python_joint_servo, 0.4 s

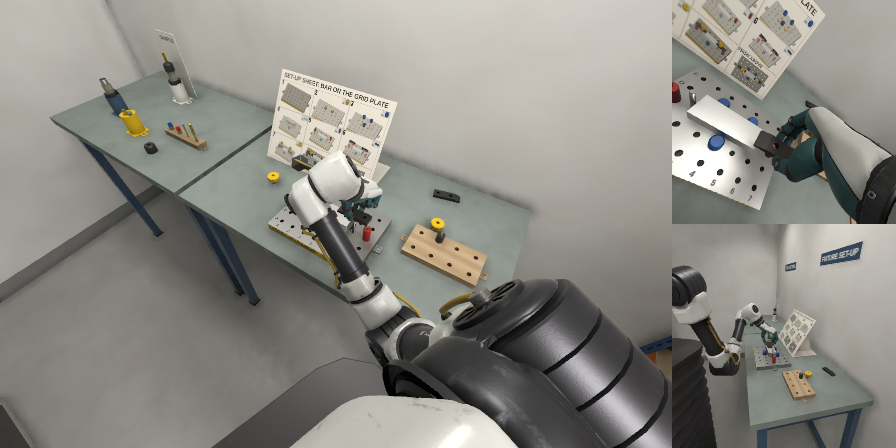R joints 14 8 112 -27 -109 55, 416 -362 148, -1 1 -100, 35 -94 -1, 22, tips 15 29 124, 24 66 125, 6 66 125, -10 43 56, -22 42 51. Torso joints 441. Base. Head -35 50. Camera 55 -49 679, 52 -37 -77, -58 -81 0
arm.servo_j([0.247, 0.145, 1.947, -0.477, -1.900, 0.966])
arm.gripper.move(0.022)
arm.move_thumb(0.015, 0.029, 0.124)
arm.move_index(0.024, 0.066, 0.125)
arm.move_middle(0.006, 0.066, 0.125)
arm.move_ring(-0.010, 0.043, 0.056)
arm.move_little(-0.022, 0.042, 0.051)
torso.move(0.441)
base.move(0.000, 0.000, 0.000)
head.move(-0.619, 0.879)

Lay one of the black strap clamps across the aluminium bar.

arm.servo_j([0.242, 0.181, 1.917, -0.434, -1.874, 0.995])
arm.gripper.move(0.008)
arm.move_thumb(0.018, 0.051, 0.116)
arm.move_index(0.022, 0.052, 0.121)
arm.move_middle(0.006, 0.055, 0.120)
arm.move_ring(-0.011, 0.042, 0.056)
arm.move_little(-0.021, 0.041, 0.051)
